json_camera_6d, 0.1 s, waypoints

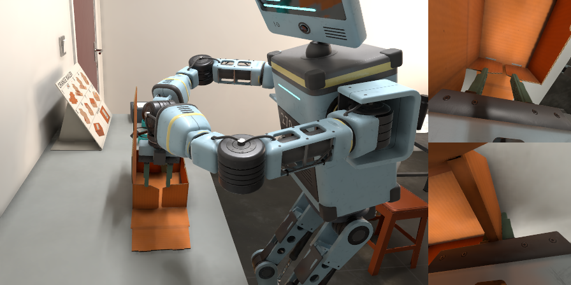R -179 90 1216, 7 91 42, -17 -40 90, 10. L -164 114 978, -12 92 38, 98 5 20, 50. Base. Camera 594, 8 -92 -39
{"right": {"position": [-0.179, 0.090, 1.216], "rotation": [-0.983, 0.131, -0.125, -0.168, -0.401, 0.901], "gripper": 0.010}, "left": {"position": [-0.164, 0.114, 0.978], "rotation": [-0.164, -0.396, 0.903, 0.979, 0.047, 0.198], "gripper": 0.050}, "base": [0.000, 0.000, 0.000]}

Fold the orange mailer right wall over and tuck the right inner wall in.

{"right": {"position": [-0.179, 0.105, 1.225], "rotation": [-0.982, 0.152, -0.115, -0.167, -0.397, 0.902], "gripper": 0.009}, "left": {"position": [-0.163, 0.122, 0.981], "rotation": [-0.163, -0.392, 0.905, 0.981, 0.036, 0.193], "gripper": 0.051}, "base": [0.000, 0.000, 0.001]}
